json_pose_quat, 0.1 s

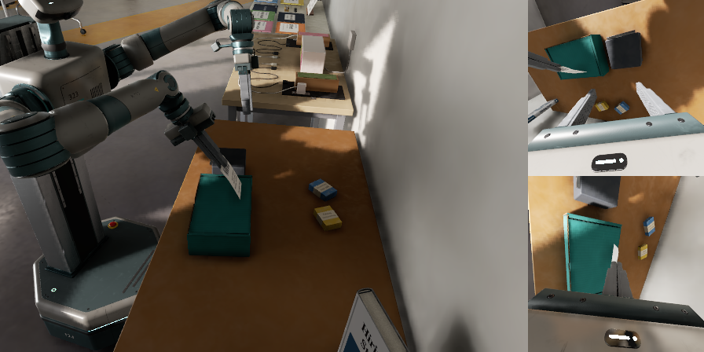R 615 -93 193, 55 17 -82, 79 23 57, 0. L 610 143 250, 22 -29 -93, -22 92 -34, 95. Base. Camera 943 -899 787, -20 78 -59, 96 28 5
{"right": {"position": [0.615, -0.093, 0.193], "rotation": [0.177, 0.571, 0.764, 0.242], "gripper": 0.000}, "left": {"position": [0.610, 0.143, 0.250], "rotation": [0.089, -0.127, 0.975, -0.162], "gripper": 0.095}, "base": [0.000, 0.000, 0.000]}

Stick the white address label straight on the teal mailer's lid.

{"right": {"position": [0.630, -0.125, 0.191], "rotation": [0.181, 0.572, 0.762, 0.242]}}
